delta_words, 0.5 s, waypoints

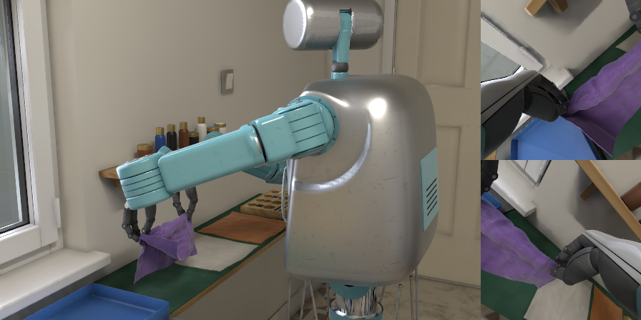R -156 501 1580, 4 100 -2, -88 5 47, 0, tips 16 38 123, 22 51 125, 4 54 124. L -249 501 1406, 4 100 -2, 88 -5 -47, 0, tips 16 -48 121, 20 -62 125, 4 -57 123. Base. Camera 678, 0 21 98, 100 1 0

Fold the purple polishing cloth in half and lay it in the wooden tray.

R right 11 up 10 near 6 tipnear 2 tipright 4t502524489i497483492m500492496 L right 11 up 11 near 6 tipnear 3 tipright 5 open 1t502484492i500516494m501503498 B500500500
